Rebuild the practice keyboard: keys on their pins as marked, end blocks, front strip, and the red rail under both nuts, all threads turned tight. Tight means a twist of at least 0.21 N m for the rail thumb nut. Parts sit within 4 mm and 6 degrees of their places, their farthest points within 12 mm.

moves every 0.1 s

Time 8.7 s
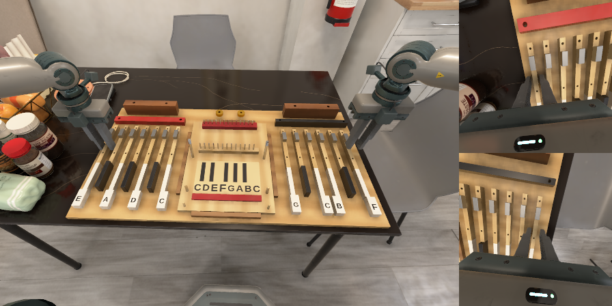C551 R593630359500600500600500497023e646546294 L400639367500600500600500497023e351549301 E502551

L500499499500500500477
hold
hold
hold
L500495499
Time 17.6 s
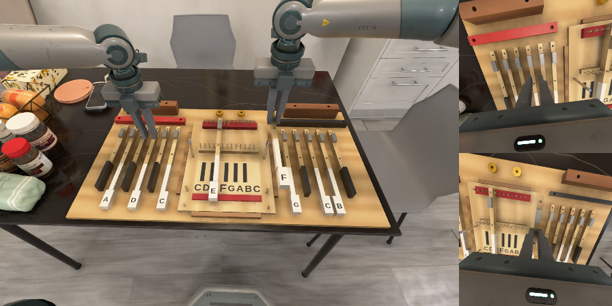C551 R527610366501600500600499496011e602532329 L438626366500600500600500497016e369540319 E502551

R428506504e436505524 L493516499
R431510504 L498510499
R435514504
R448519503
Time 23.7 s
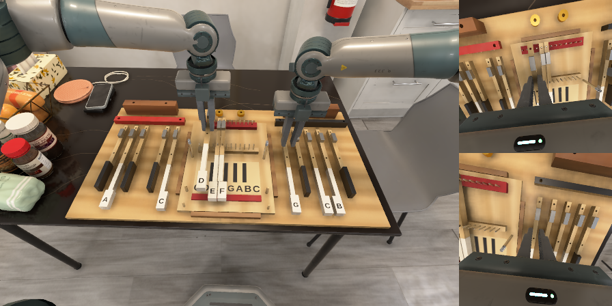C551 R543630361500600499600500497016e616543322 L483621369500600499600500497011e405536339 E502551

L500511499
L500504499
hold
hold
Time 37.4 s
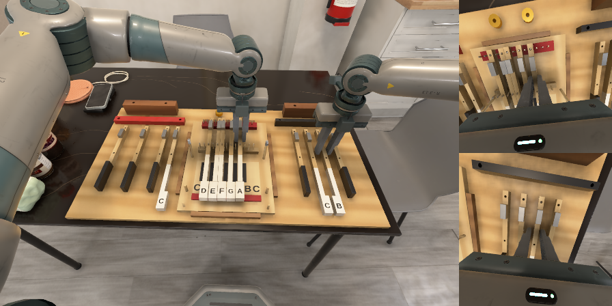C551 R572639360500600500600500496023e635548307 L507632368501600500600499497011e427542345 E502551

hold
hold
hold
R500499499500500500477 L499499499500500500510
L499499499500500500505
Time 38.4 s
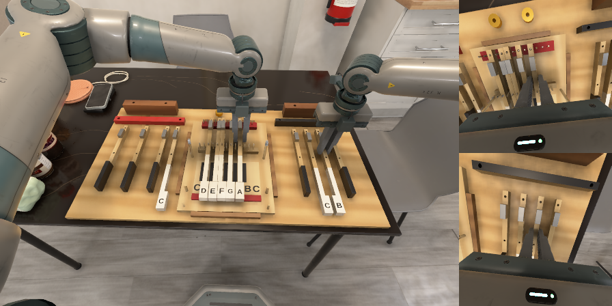C551 R572638361500600500600500496011e635548307 L507631368500600500600500497016e427542344 E502551

R499469499 L498474499e499484498
R493463499 L489472498
R483462500e488480509 L475474497
R468463502 L458481497
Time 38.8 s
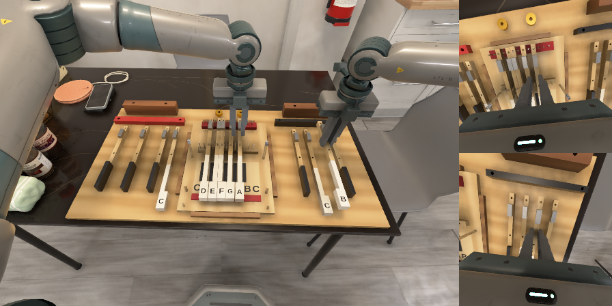C551 R570628361500600500600500496011e634543307 L504623368500600501600500496016e423537344 E502551

R454464505 L444487496
R444466506 L436492495e443495485
R438469506 L433496495e441497482
R435473506 L432500494e442501480
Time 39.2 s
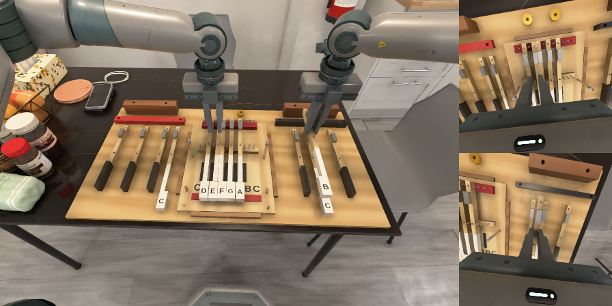C551 R555617363500600500600500496011e624536315 L485620367501600501600499497016e406534339 E502551

R433477506 L432503494e444503478
R432482507 L434507494500500501500e447507477
R430488507 L438510495e451507476
R433498507 L448514496
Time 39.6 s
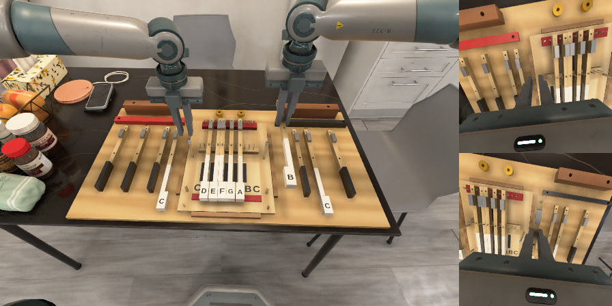C551 R533611366500600499600500496011e607532326 L464622365501600501600499497016e387536331 E502551

R438512506 L462519497
R451524504 L477520497
R468532502 L490518498
R484532501e483518509 L497513498
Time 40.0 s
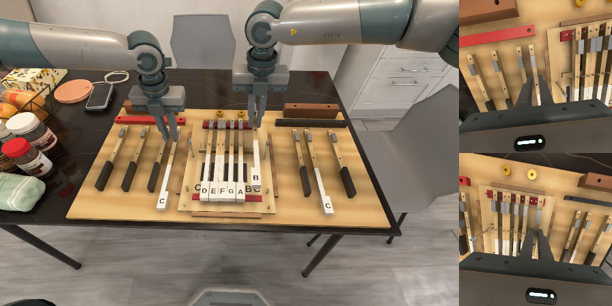C551 R516617368501600499600499496011e592535333 L454628365500600501600500496016e380539327 E502551

R494526500 L500507498
R498517499
hold
hold
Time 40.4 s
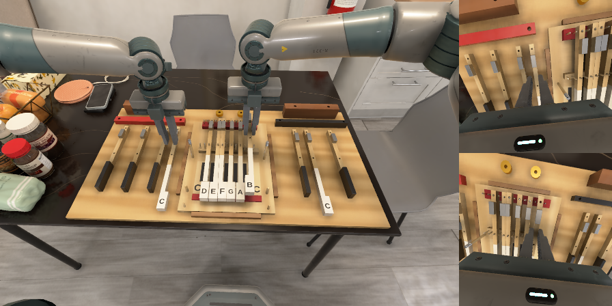C551 R514624368500600500600500496011e590539334 L454631365500600501600500497016e380541328 E502551

hold
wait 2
R501499499
R502499499 L502499499
R503500499
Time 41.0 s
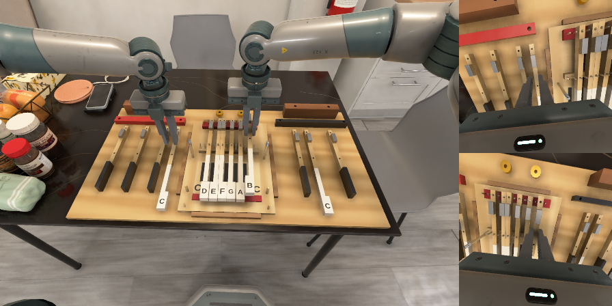C551 R514624368500600500600500496011e590539334 L454631365500600501600500497016e380541328 E502551

L502499500
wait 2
L501499499
hold
L501499499500500500507
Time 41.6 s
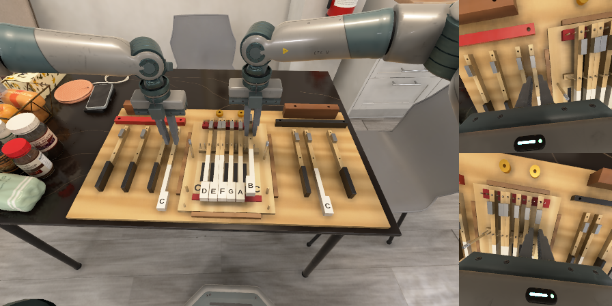C551 R514625368500600500600500496011e591539334 L454631365500600501600500497016e381541328 E502551

R500499498 L500501499
R500500498 L500504499
R500502498 L500509498499500500500
R500505498 L500514498
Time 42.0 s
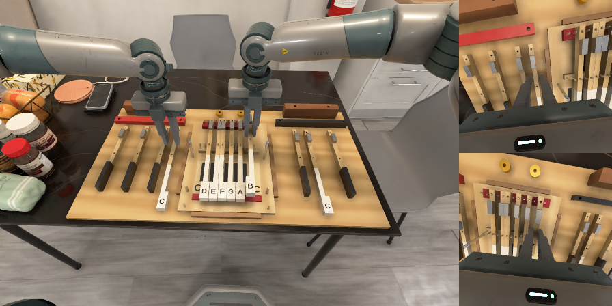C551 R514625368500600500600500496011e591540334 L454632365500600500600500497023e381542328 E502551

R500508499 L501516499
R500511499 L501516499
R501513499 L501513499
R501514499 L500509499
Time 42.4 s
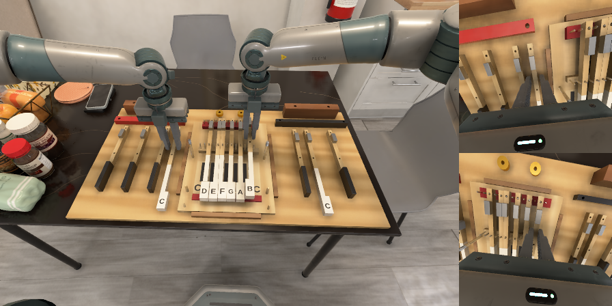C551 R514629367500600500600500496011e590542335 L454637365500600499600500496023e381545329 E502551

R501512499 L500505499
R500509499
R500505499
hold
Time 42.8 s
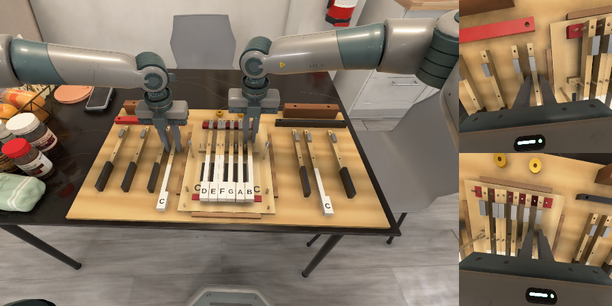C551 R514632367500600500600500496011e590544335 L454639365500600500600500496023e381546329 E502551

hold
hold
R501499499500500500510 L501499499500500500477
R501499499500500500505
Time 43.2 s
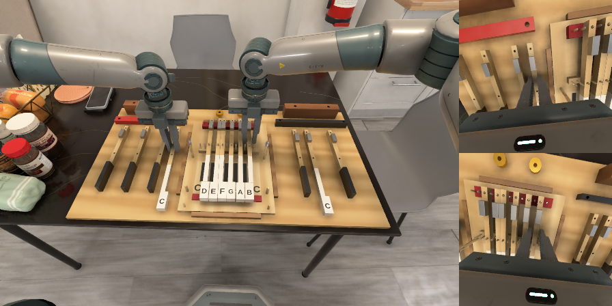C551 R514633367500600500600500496021e590544335 L454639365500600500600500497012e381546329 E502551

hold
hold
L501498499
R500494499 L500494499
R500487499 L501487499
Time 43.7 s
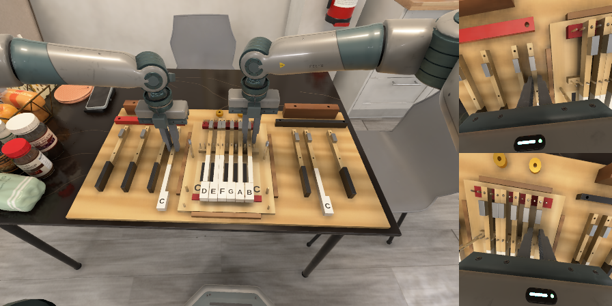C551 R514632367500600500600500496016e590544335 L454638365500600499600500496011e381546329 E502551

R501478499 L502473500e501485499
R503472499 L505461500e503477499
R515471497 L511450501
R529473495 L518444502
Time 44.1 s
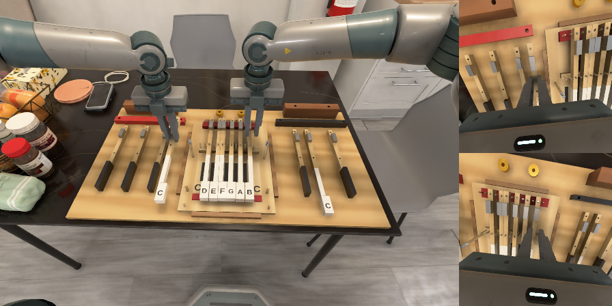C551 R517623367500600500600500496016e592540334 L456626365500600500600500497011e382539328 E502551

R544477493e538485483 L528444504
R555482491 L537449505
R562487491 L543463506
R565492490 L545479507
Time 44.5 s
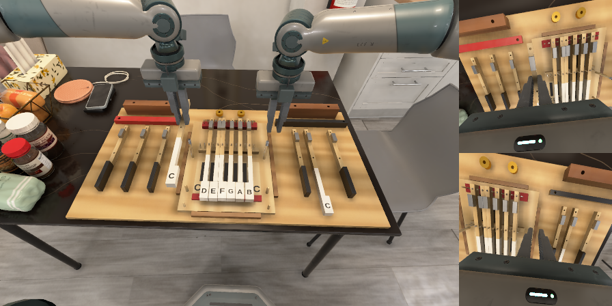C551 R534618365500600500600500496016e606535327 L468611367500600499600500497011e390531331 E502551

R566498490 L538502506e536500517
R565503490 L527521504
R561510490 L515533502
R554517491e537511473 L507535500
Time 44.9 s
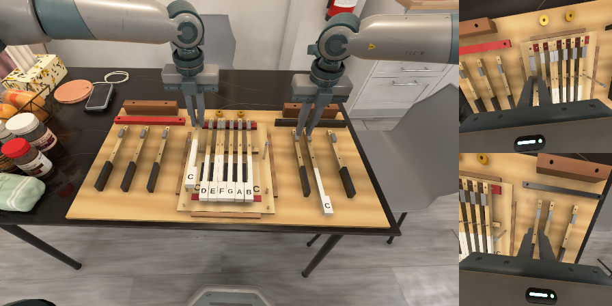C551 R552619362499600500600501497016e623537317 L476616369500600499600500497011e399532336 E502551

R540524493 L502528499
R525528496 L500520499
R512526497 L499511499
R505520498 L499505499
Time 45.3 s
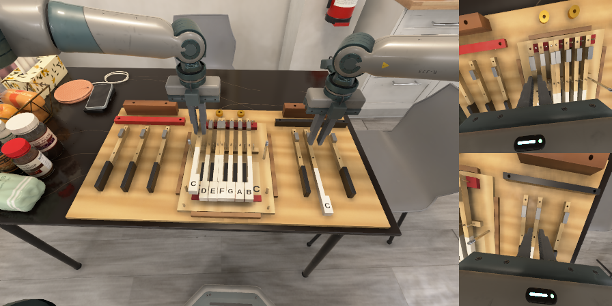C551 R563628361500600500600500497016e630541312 L476624369500600500600500496011e400537337 E502551

R501511499
hold
hold
hold
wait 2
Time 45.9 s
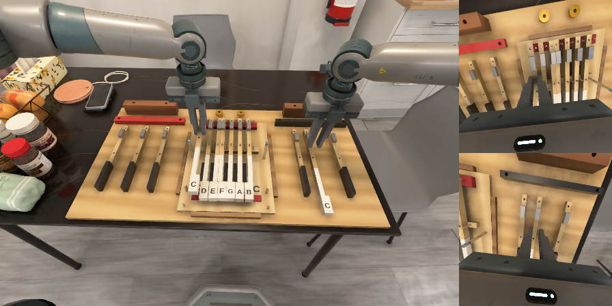C551 R563630361500600500600500496016e630543312 L476624369500600499600500497011e400537337 E502551

hold
R498499499 L499499499
hold
L498499499
hold
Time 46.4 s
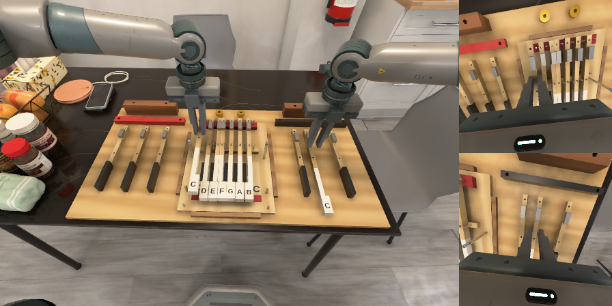C551 R563630361500600500600500496016e630543312 L476624369500600500600500496011e399537337 E502551

L499499499
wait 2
R500501499500500500507 L500500499
R501503499 L500501499500500501500
R501508499 L500503499
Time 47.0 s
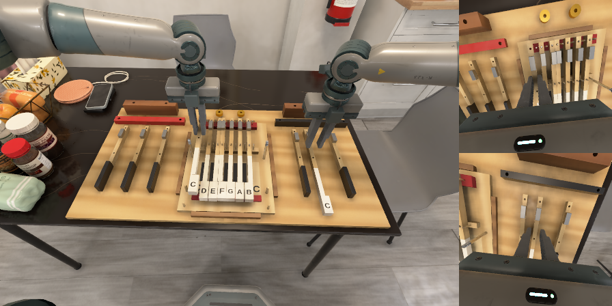C551 R563631361500600499600500497023e630543312 L476624369500600499600500497011e400537337 E502551

R501512499 L500505499
R501514499 L500508499
R500513499 L500511499
R500510499 L500513499
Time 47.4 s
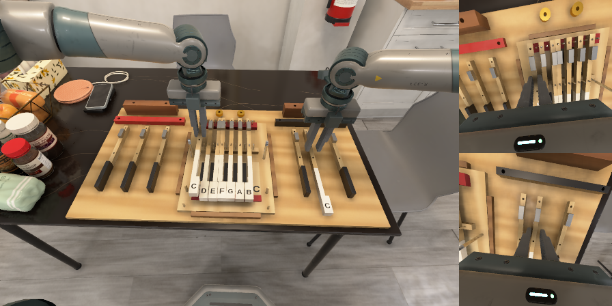C551 R563635361500600499600500496023e630546312 L476627369499600499600501497011e400539338 E502551

R500507500 L500514499
L499512499
R499501499 L499509499
L499505499
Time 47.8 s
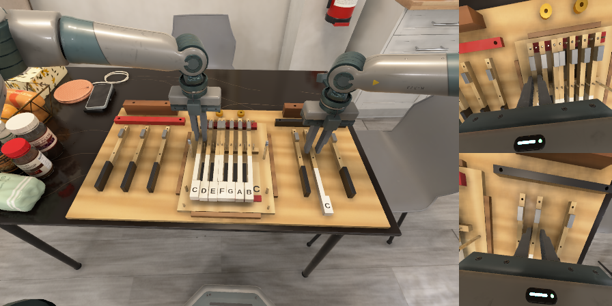C551 R563637361500600499600500496023e630547312 L476631369499600499600501496011e400541338 E502551

hold
hold
hold
R499499499
R498499499
